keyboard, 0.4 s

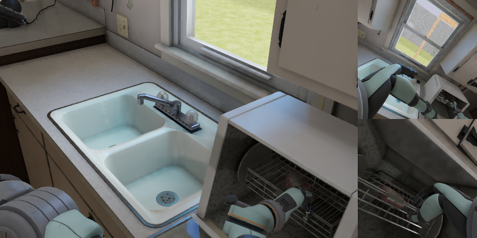R 275 617 641, 44 74 50, 73 -62 28, 24, tips 13 20 105, 17 59 105, 4 56 104. L -403 259 867, 84 27 -47, -45 -15 -88, 81, tips 13 10 103, 18 -89 104, 3 -89 105. Camera 811, 0 52 86, 100 -1 0

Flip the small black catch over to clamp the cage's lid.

R> d8 s7 z2 middle -1 3 0 L> w1
